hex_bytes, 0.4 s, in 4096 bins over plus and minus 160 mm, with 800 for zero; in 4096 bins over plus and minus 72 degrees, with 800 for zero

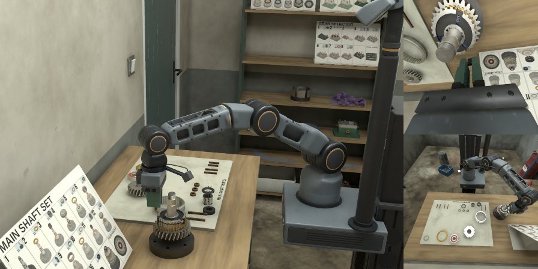R -120 634 1197, 0 100 0, -12 0 -99, 9. Base. Camera 793, 1 34 94, 100 -2 0

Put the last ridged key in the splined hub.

8037FB8438028007FCFF5800800800
